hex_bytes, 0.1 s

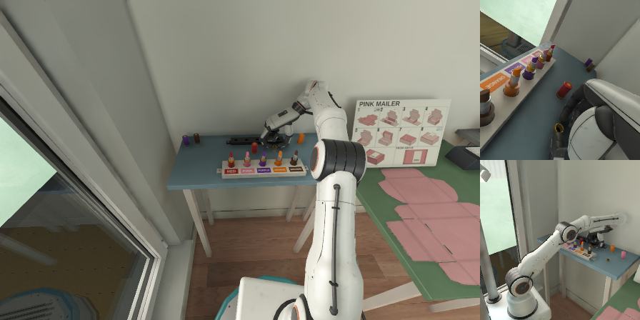R 163 511 645, -5 99 -11, -100 -5 -5, 13, tips 24 42 154, 25 92 156, 9 62 105, -14 58 93, -30 55 84. Base. Camera 515, 0 67 74, 100 0 0

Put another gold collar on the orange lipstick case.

7FF800819800800800F2180080D8008007ED800800800800800800800800800800800800800
